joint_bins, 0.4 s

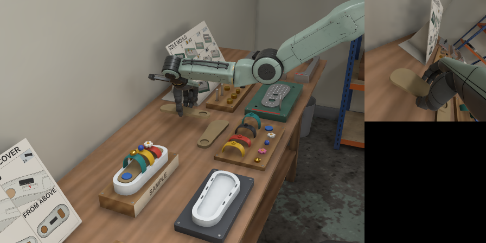R joints -21 46 45 -37 -95 95, 743 128 74, 0 0 -100, 25 -97 0, 49, tips 20 21 149, 30 90 150, 8 88 150, -14 52 67. Torso joints 697. Base. Camera -256 1301 879, 57 -66 -49, -77 -64 -4

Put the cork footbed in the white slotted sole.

128 130 123 128 130 129 76 128 128 128 128 128 128 128 128 128 128 128 128 128 68 128 128
